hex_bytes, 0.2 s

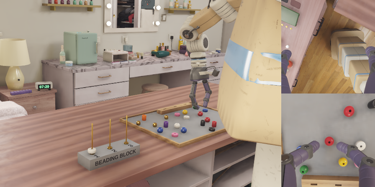R 247 357 1251, 11 98 -13, -75 0 -66, 29, tips 0 -23 146, 0 22 147. L -258 103 444, 0 100 0, 35 0 94, 126, tips 0 75 146, 0 -74 147. Base. Camera 410, 1 25 97, 100 -4 0

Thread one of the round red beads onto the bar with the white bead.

80C8147F8800800800C4B800800800800800800800800800800800800000800800800800800800800800800
